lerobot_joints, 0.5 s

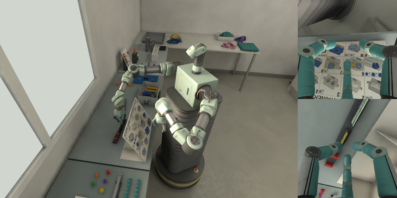R joints 92 20 -117 73 -102 77 64, 583 -137 96, -1 0 -100, -81 58 0, 23, tips 0 -19 147, 17 9 147, -17 9 147. L joints 78 43 -68 131 -124 121 129, 353 150 239, -10 -14 -98, 11 98 -15, 54, tips 0 35 146, 30 -17 147, -31 -18 147. Torso joints 443. Base. Camera 758 874 1143, -30 -72 -63, -93 37 2
{"right_j1.pos": 91.8, "right_j2.pos": 19.7, "right_j3.pos": -117.0, "right_j4.pos": 72.6, "right_j5.pos": -101.7, "right_j6.pos": 77.4, "right_j7.pos": 64.0, "right_grip.pos": 16, "right_thumb_x.pos": 0.0, "right_thumb_y.pos": -19.2, "right_thumb_z.pos": 146.5, "right_index_x.pos": 16.9, "right_index_y.pos": 9.3, "right_index_z.pos": 146.9, "right_middle_x.pos": -16.9, "right_middle_y.pos": 9.4, "right_middle_z.pos": 146.6, "left_j1.pos": 77.7, "left_j2.pos": 43.3, "left_j3.pos": -68.4, "left_j4.pos": 130.6, "left_j5.pos": -123.8, "left_j6.pos": 121.2, "left_j7.pos": 128.9, "left_grip.pos": 38, "left_thumb_x.pos": 0.0, "left_thumb_y.pos": 34.6, "left_thumb_z.pos": 146.2, "left_index_x.pos": 30.1, "left_index_y.pos": -17.4, "left_index_z.pos": 147.0, "left_middle_x.pos": -30.5, "left_middle_y.pos": -17.6, "left_middle_z.pos": 147.1, "t1.pos": 443.2, "forward.pos": 0.0, "left.pos": 0.0, "turn_left.pos": 0.0}

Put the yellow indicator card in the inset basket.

{"right_j1.pos": 91.0, "right_j2.pos": 17.8, "right_j3.pos": -116.8, "right_j4.pos": 70.2, "right_j5.pos": -101.5, "right_j6.pos": 77.1, "right_j7.pos": 61.0, "right_grip.pos": 16, "right_thumb_x.pos": 0.0, "right_thumb_y.pos": -19.3, "right_thumb_z.pos": 146.6, "right_index_x.pos": 17.3, "right_index_y.pos": 9.2, "right_index_z.pos": 146.8, "right_middle_x.pos": -16.8, "right_middle_y.pos": 9.4, "right_middle_z.pos": 146.7, "left_j1.pos": 77.7, "left_j2.pos": 43.4, "left_j3.pos": -68.4, "left_j4.pos": 130.6, "left_j5.pos": -123.8, "left_j6.pos": 121.1, "left_j7.pos": 128.8, "left_grip.pos": 38, "left_thumb_x.pos": 0.0, "left_thumb_y.pos": 34.7, "left_thumb_z.pos": 146.2, "left_index_x.pos": 30.2, "left_index_y.pos": -17.3, "left_index_z.pos": 146.9, "left_middle_x.pos": -30.6, "left_middle_y.pos": -17.7, "left_middle_z.pos": 147.1, "t1.pos": 443.3, "forward.pos": -0.1, "left.pos": -0.1, "turn_left.pos": 0.0}
